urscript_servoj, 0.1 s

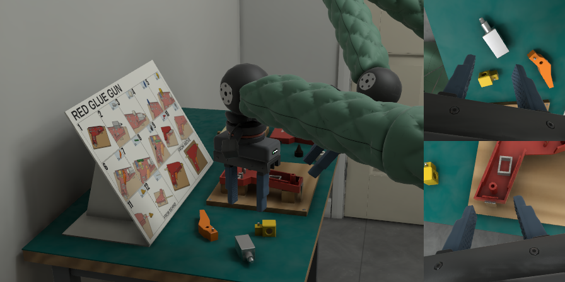R joints 127 8 -111 128 -106 71 -68, 558 158 93, 61 7 -79, 19 -98 6, 50. L joints 122 64 -114 115 -76 89 -67, 676 371 110, 0 0 -100, 90 -43 0, 50. Torso joints 447. Base. Camera 574 1326 594, 16 -92 -36, -99 -16 -3
servoj([2.2172, 0.1439, -1.9337, 2.2338, -1.8573, 1.2380, -1.1884]) # right
rq_move(138) # right
servoj([2.1210, 1.1153, -1.9831, 2.0058, -1.3329, 1.5528, -1.1738]) # left
rq_move(140) # left
set_torso([0.447])
set_base([0.000, 0.000, 0.0000])

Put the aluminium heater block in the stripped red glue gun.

servoj([2.2457, 0.1477, -1.9727, 2.2813, -1.7625, 1.4066, -0.8695]) # right
servoj([2.1091, 1.1168, -2.0147, 2.0077, -1.3526, 1.5158, -0.7715]) # left
set_base([0.000, 0.000, -0.0002])
